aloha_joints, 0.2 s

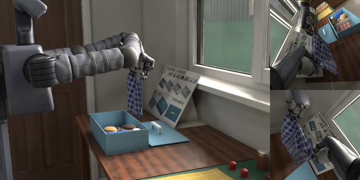R joints 95 5 -82 68 66 -72 44, 649 79 247, 0 0 -100, 93 36 0, 0, tips 14 37 125, 23 49 125, 7 48 126, -10 43 56, -22 42 51. L joints 90 23 -48 24 89 -100 -77, 679 270 243, 0 -1 -100, -14 99 -1, 0, tips 10 -38 122, 23 -44 123, 8 -52 128, -10 -43 56, -22 -42 51. Torso joints 613. Base. Camera -189 -1437 508, 45 87 -19, 89 -46 -3
[1.569, 0.397, -0.842, 0.422, 1.555, -1.752, -1.349, 0.00, 0.010, -0.038, 0.122, 0.023, -0.044, 0.123, 0.008, -0.052, 0.128, -0.010, -0.043, 0.056, -0.022, -0.042, 0.051, 1.662, 0.093, -1.424, 1.181, 1.157, -1.264, 0.762, 0.00, 0.014, 0.037, 0.125, 0.023, 0.049, 0.125, 0.007, 0.048, 0.126, -0.010, 0.043, 0.056, -0.022, 0.042, 0.051, 0.613, 0.000, 0.000, 0.000]

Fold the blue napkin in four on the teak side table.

[1.545, 0.398, -0.842, 0.467, 1.556, -1.751, -1.341, 0.00, 0.018, -0.057, 0.113, 0.018, -0.033, 0.119, 0.004, -0.033, 0.117, -0.011, -0.042, 0.056, -0.021, -0.042, 0.051, 1.648, 0.132, -1.465, 1.230, 1.159, -1.231, 0.784, 0.00, 0.018, 0.068, 0.111, 0.019, 0.034, 0.118, 0.004, 0.033, 0.117, -0.010, 0.043, 0.056, -0.021, 0.042, 0.051, 0.611, 0.000, 0.000, 0.000]
